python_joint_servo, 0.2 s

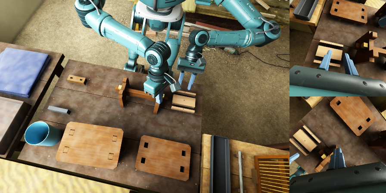R joints 90 -1 -88 65 -102 76 7, 559 100 854, 29 18 -94, 84 -51 17, 0. L joints 60 58 -72 134 -145 83 73, 447 204 810, 64 1 -77, 0 -100 -1, 35. Torso joints 262. Base. Camera 792 72 1397, -40 -6 -92, -20 98 3
right.servo_j([1.573, -0.015, -1.531, 1.142, -1.788, 1.320, 0.125])
right.gripper.move(0.000)
left.servo_j([1.040, 1.020, -1.262, 2.345, -2.534, 1.452, 1.283])
left.gripper.move(0.035)
torso.move(0.262)
base.move(0.000, 0.000, 0.000)

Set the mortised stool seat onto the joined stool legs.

right.servo_j([1.566, 0.029, -1.547, 1.196, -1.869, 1.263, 0.289])
